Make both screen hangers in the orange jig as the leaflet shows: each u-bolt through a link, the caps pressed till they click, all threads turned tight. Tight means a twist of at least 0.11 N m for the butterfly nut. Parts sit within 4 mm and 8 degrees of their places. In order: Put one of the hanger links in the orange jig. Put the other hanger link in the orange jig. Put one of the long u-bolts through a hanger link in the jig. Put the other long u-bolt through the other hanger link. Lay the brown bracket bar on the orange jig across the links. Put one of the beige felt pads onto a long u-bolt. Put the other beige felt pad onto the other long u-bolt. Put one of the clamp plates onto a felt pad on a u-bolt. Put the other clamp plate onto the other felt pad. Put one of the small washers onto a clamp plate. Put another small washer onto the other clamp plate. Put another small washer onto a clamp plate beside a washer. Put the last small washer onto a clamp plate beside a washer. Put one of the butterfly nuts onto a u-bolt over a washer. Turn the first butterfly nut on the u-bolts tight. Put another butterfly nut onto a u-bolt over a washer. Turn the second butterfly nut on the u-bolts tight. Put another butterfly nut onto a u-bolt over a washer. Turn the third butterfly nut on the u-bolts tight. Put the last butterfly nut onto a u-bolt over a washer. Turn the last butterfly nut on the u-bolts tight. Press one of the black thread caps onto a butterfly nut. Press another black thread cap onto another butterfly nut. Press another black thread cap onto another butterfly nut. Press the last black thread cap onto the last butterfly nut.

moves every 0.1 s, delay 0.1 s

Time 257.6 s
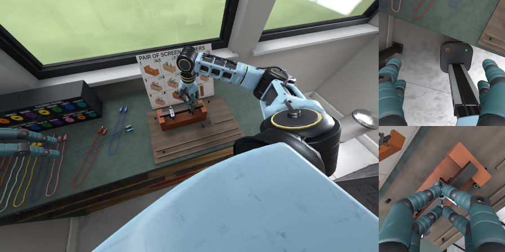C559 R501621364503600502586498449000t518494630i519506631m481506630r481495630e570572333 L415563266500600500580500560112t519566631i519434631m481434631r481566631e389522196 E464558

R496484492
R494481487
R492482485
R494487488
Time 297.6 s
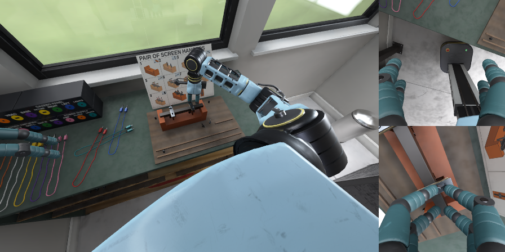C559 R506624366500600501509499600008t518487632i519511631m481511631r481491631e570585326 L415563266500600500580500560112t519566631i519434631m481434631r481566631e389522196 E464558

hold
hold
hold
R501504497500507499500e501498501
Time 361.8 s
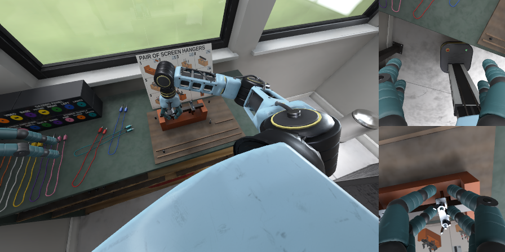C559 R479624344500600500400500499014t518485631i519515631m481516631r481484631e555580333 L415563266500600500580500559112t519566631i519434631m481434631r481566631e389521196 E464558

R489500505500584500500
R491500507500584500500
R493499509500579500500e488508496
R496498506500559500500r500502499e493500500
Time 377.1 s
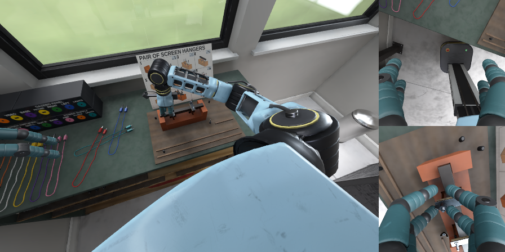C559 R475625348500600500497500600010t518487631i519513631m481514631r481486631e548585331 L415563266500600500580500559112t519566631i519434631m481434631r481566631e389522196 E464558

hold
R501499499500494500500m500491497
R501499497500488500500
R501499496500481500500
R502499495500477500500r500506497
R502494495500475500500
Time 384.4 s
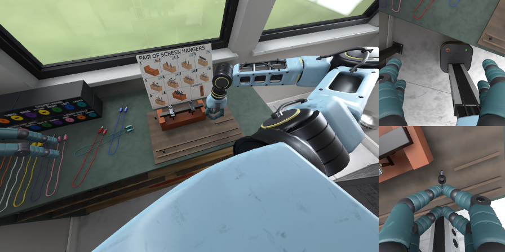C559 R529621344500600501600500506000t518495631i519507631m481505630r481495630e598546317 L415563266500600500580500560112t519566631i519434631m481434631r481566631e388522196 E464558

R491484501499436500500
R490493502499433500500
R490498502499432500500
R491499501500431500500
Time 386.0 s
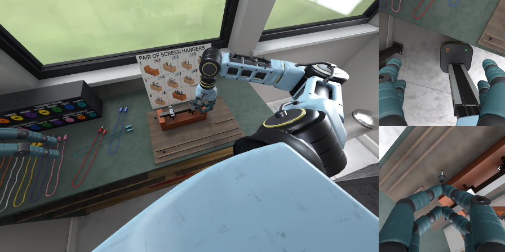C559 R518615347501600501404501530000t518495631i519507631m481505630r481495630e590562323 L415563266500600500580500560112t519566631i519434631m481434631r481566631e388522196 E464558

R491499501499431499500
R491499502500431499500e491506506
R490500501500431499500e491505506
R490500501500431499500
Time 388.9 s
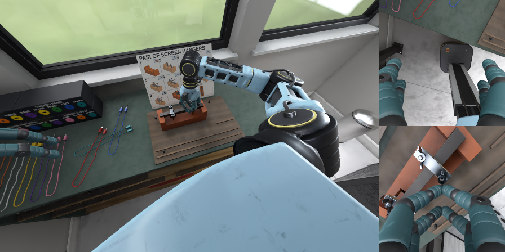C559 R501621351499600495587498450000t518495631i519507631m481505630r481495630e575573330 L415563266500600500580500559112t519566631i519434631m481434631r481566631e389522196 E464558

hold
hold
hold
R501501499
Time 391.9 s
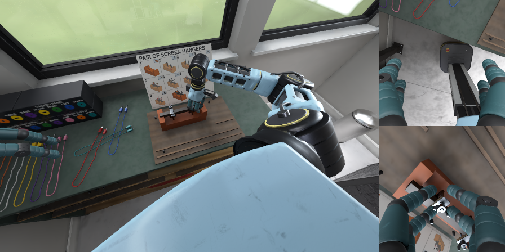C559 R509624354500600500438500422014t518485631i519515631m481516631r481485631e580573327 L415563266500600500580500560112t519566631i519434631m481434631r481566631e388522196 E464558

R490500492500579500500
R489499495500579500500
R488499498500580500500m500499500
R488500500501580500500
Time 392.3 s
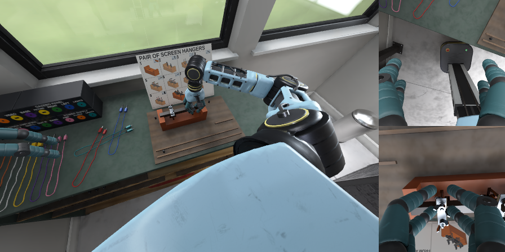C559 R506624353501600500400501495014t518485631i519515631m481515632r481485631e577576328 L415563266500600500580500560112t519566631i519434631m481434631r481566631e389522196 E464558

R489500503501580500500
R490500505501579500500r500501500
R491499507501579501500m500499499
R493499508501575501500
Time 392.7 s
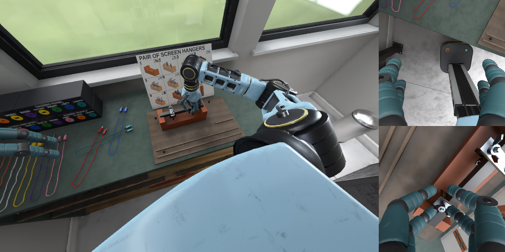C559 R502624354501600500430501572014t518485631i519515631m481515632r481485631e573581328 L415563266500600500580500559112t519566631i519434631m481434631r481566631e389522196 E464558

R496498506501556501500
R498497503500529500500
R501494497500491500500
R504492493500459500500
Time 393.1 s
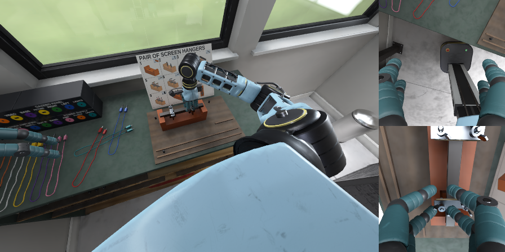C559 R501624356500600500466500594014t518485631i519515631m481515631r481485631e571583327 L415563266500600500580500560112t519566631i519434631m481434631r481566631e389522196 E464558

R507491490500437500500
R509492490500427500500
R511493492500423500500
R512494495500422500500
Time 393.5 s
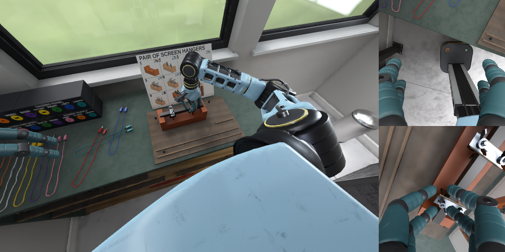C559 R503621353500600500413500550014t518485631i519515631m481515631r481485631e574579328 L415563266500600500580500560112t519566631i519434631m481434631r481566631e389522196 E464558

R513495497499421500500
R512497499499421500500
R512499502499421499500
R512499504500421499500
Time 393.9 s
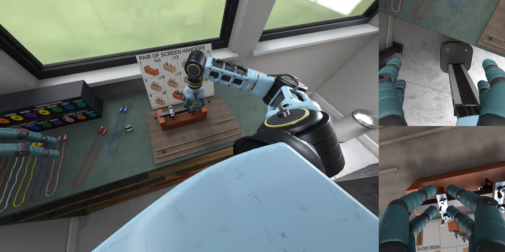C559 R507620353500600500402500478014t518485631i519515631m481515631r481485631e578575328 L415563266500600500580500560112t519566631i519434631m481434631r481566631e389522196 E464558

R511499507500421500500
R509499508500421500500
R506499510500421500500
R504500511500421500500
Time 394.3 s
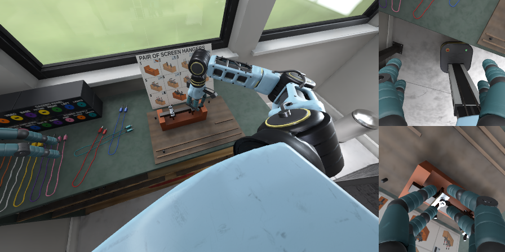C559 R510620356500600500461500408014t518485631i519515631m481515631r481485631e581571328 L415563266500600500580500560112t519566631i519434631m481434631r481566631e388522196 E464558

R501500511500421500500
R499502512500422500500
R496508510500421500500
R494513509500425500500
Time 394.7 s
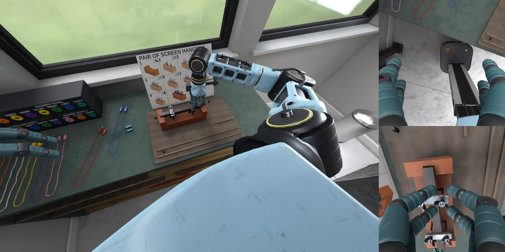C559 R510621359500600499533499405014t518485631i519515631m481515631r481485631e580570328 L415563266500600500580500560112t519566631i519434631m481434631r481566631e389522196 E464558

R495512506501444500500
hold
hold
hold
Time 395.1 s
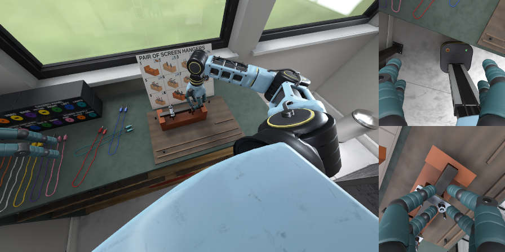C559 R509624361501600500579500439014t518485631i519515631m481515631r481485631e578571329 L415563266500600500580500559112t519566631i519434631m481434631r481566631e389522196 E464558

hold
hold
R503500496500523500500
R505500493500547500500
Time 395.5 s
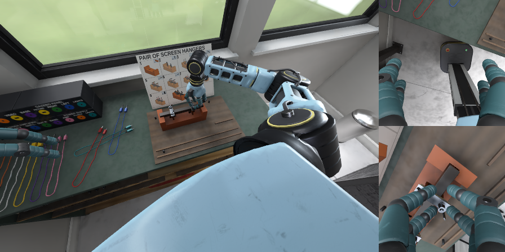C559 R508624361500600500580500440014t518485631i519515631m481515631r481485631e578571329 L415563266500600500580500560112t519566631i519434631m481434631r481566631e389522196 E464558

R506500490500566500500
R505499488500574500500
R503499487500577500500
R501499486500579500500m500501500e504500498
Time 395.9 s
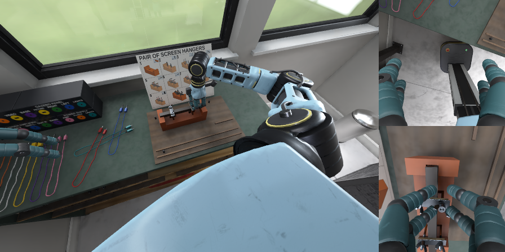C559 R510624358500600500526500403014t518485631i519515631m481515631r481485631e580571328 L415563266500600500580500560112t519566631i519434631m481434631r481566631e388522196 E464558

R498499487500579500500
R496500487500579500500
R493500489500579500500
R491500490500579500500m500499500
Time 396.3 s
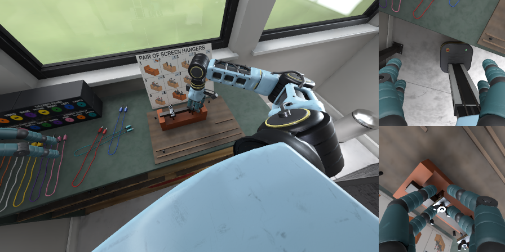C559 R509624354501600500437500423014t518485631i519515631m481516631r481485631e580572327 L415563266500600500580500559112t519566631i519434631m481434631r481566631e389521196 E464558

R490499493500579500500r500500499
R489499495500579501500
R488499498500579500500
R488499500500579500500m500499500
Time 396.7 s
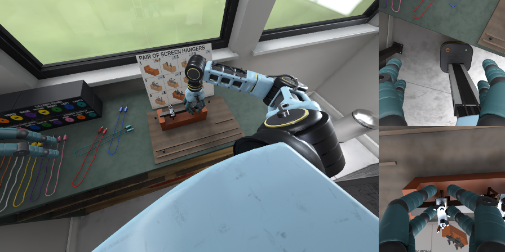C559 R506624353500600500400500496014t518485631i519515631m481516631r481485631e577576327 L415563266500600500580500560112t519566631i519434631m481434631r481566631e389521196 E464558

R489499502500579500500
R490500505501579500500r500500501
R491500507501579500500
R493499508501575500500m500498500
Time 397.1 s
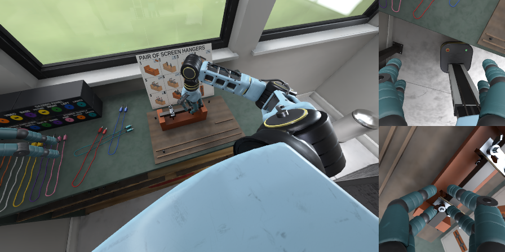C559 R503624354500600499423501564014t518485631i519515631m481516631r481484631e574580327 L415563266500600500580500559112t519566631i519434631m481434631r481566631e389521196 E464558

R496498506501555500500r500501500
R498497503501529500500
R501495497500489500500
R504493493500456500500
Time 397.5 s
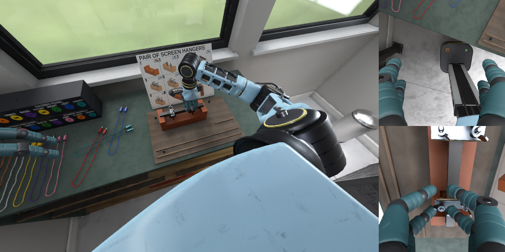C559 R501624356501600500466500594014t518485631i519515631m481515632r481484631e570583327 L415563266500600500580500560112t519566631i519434631m481434631r481566631e389521196 E464558

R507491490500433500500
R510492490500422500500m500500499
R512492492500418500500m500501500
R513494495499417500500m500501500
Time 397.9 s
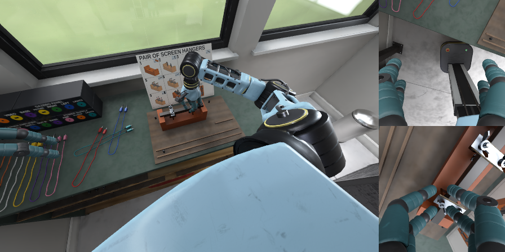C559 R503621353500600501411500545014t518485631i519515631m481514631r481485631e575579328 L415563266500600500580500560112t519566631i519434631m481434631r481566631e389521196 E464558

R513495498499417500500
R513497500499417500500
R513499503500416500500
R512499506500416500500
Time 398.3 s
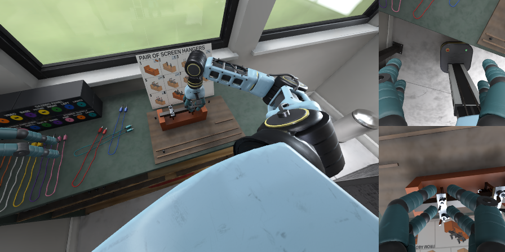C559 R507620353500600500405500470014t518485631i519515631m481515631r481485631e578575328 L415563266500600500580500560112t519566631i519434631m481434631r481566631e389521196 E464558

R510499508500416500500
R507500510500417500500
R505500511500417500500
R502502512500416500500
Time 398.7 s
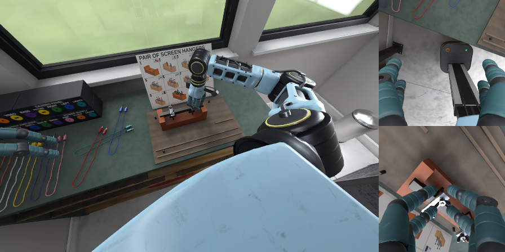C559 R510620356500600500475500403014t518485631i519515631m481515631r481485631e581571328 L415563266500600500580500560112t519566631i519434631m481434631r481566631e388521196 E464558

R499508512500416500500
R497513511500420500500
R497512507501441500500
R498507504501465500500
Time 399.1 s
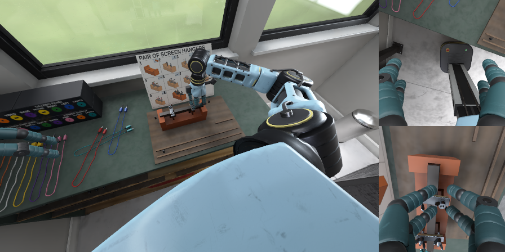C559 R509623360500600499555499416014t518485631i519515631m481515631r481485631e579571329 L415563266500600500580500559112t519566631i519434631m481434631r481566631e389521196 E464558

hold
hold
hold
hold
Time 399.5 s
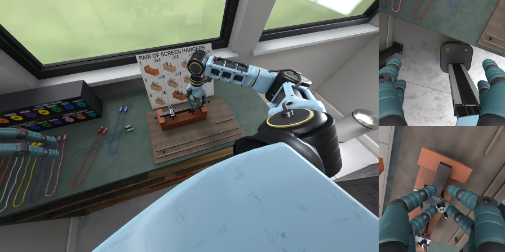C559 R509624360500600500566500425014t518485631i519515631m481515631r481485631e579571329 L415563266500600500580500559112t519566631i519434631m481434631r481566631e389521196 E464558

R503500495500525500500
R504500491500550500500
R505499488500571500500
R503499487501579500500
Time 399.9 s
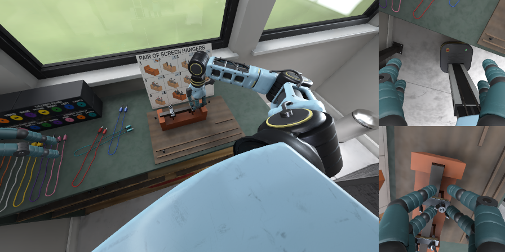C559 R510624359500600500542500409014t518485631i519515631m481515631r481485631e579571328 L415563266500600500580500560112t519566631i519434631m481434631r481566631e389521196 E464558

R500499486500582500500
R497500486500583500500e500504498
R494499488500584500500e496505500
R492500489500584500500
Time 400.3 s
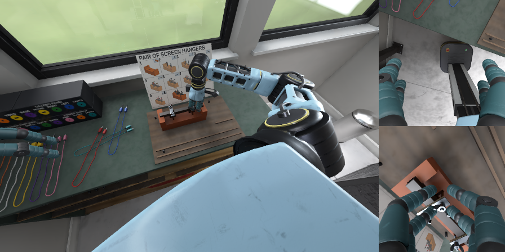C559 R509624355500600500448500415014t518485631i519515631m481515631r481485631e581573327 L415563266500600500580500560112t519566631i519434631m481434631r481566631e388521196 E464558

R490499491500584500500
R489499493500584501500
R488499496500584501500m500499499
R488499499500584500500
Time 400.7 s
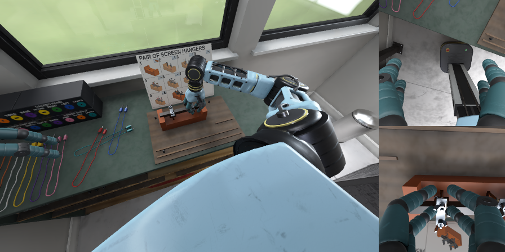C559 R506624353500600500403500477014t518485631i519515631m481516631r481485631e579575327 L415563266500600500580500560112t519566631i519434631m481434631r481566631e389522196 E464558

R488500502500584500500
R489500505500584500500
R490500507500584500500
R492499509501580500500
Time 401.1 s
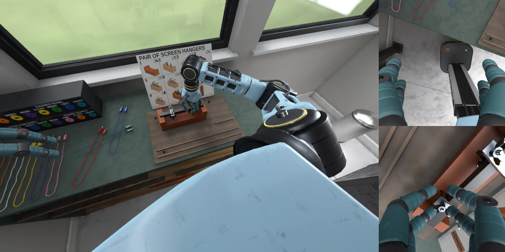C559 R502624354500600500428500570014t518485631i519515631m481515631r481485631e573581327 L415563266500600500580500560112t519566631i519434631m481434631r481566631e389522196 E464558

R495498506501559500500
R498497503501531500500r500501499
R502495497501490500500m500499500
R504493493500456501500
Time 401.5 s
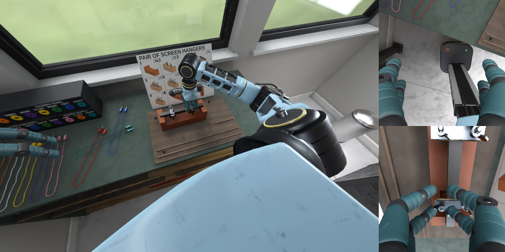C559 R501624356501600500469500595014t518485631i519515631m481515631r481485631e570584327 L415563266500600500580500560112t519566631i519434631m481434631r481566631e389521196 E464558

R507492490500433500500
R510491490500422500500
R512492492500418500500r500499501
R513494495500417500500
